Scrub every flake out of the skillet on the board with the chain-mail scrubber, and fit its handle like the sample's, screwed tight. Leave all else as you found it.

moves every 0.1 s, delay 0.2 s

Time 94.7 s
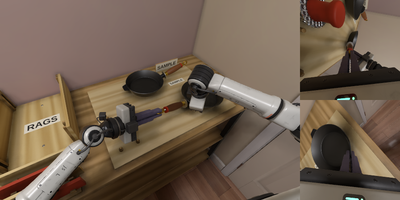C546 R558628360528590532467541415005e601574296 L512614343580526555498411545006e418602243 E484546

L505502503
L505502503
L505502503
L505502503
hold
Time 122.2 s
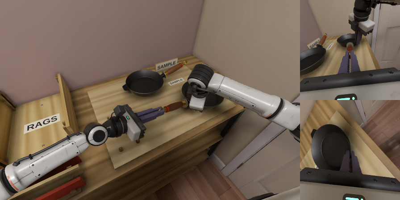C546 R559628360529590532466541415005e601574296 L514614345580526555556500417006e406586256 E484546

L501500500538513527500e499497502
L501500500543514530500e500499501
L501500500543514530500e499496503
L501500500543515530500e500498501
L501500500543515530500
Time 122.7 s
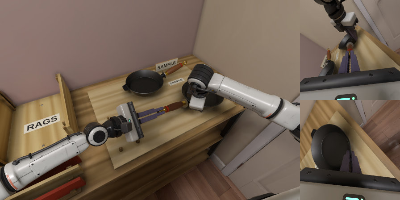C546 R559628360529590532466541415005e601574296 L514614344580526555522572434006e406584258 E484546

L501500500543515530500e499497502
L501500499543515530500
L501500499543515530500e501502499
L501500499543515530500
L501500500543515530500e500497503
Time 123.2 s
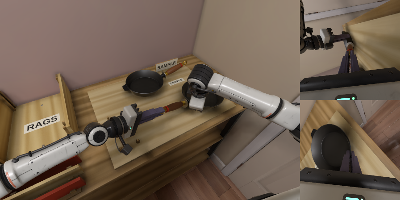C546 R559628360529590532466541415005e601574296 L514615344580526555462592511006e405584258 E484546

L501500500543515530500e500498502
L501500500543515530500e501502499
L501500500543515530500
L501500500543515530500e501501500
L501500500543514530500
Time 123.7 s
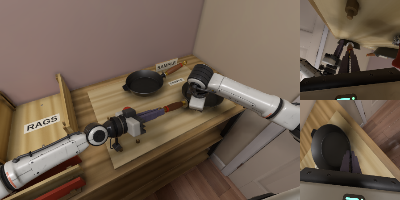C546 R559628360529590532466541415005e601574296 L514615345580526554440522577006e405583258 E484546

L501500500543514530500e501500501
L501500500543515530500e502502499
L501500500543515530500
L501500500543514530500e501502499
L501500500543514530500e500499501
